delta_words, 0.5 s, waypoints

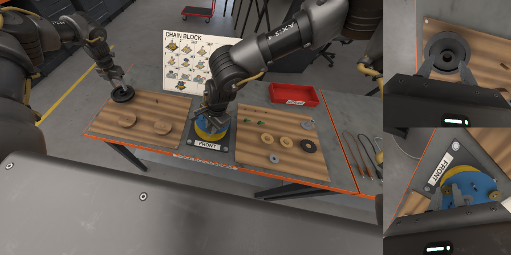R 81 485 290, 0 100 0, -61 0 80, 25. L -391 514 568, 0 100 0, 98 0 -22, 58. Base. Camera 589, 0 86 52, 100 0 0

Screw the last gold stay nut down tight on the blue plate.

R up 2 cw 66 close 5 L right 0
